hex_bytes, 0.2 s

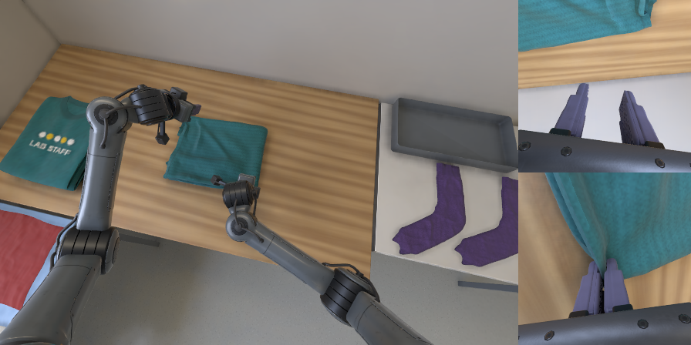R -35 786 253, 9 91 40, 20 -41 89, 8. L -211 597 453, 16 78 61, -88 -17 44, 40. Base. Head 2 69. Camera 806, 0 93 36, 100 0 0

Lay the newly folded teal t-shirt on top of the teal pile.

7F780B80D7E5806807F387D67C080E800800800930800800800800800
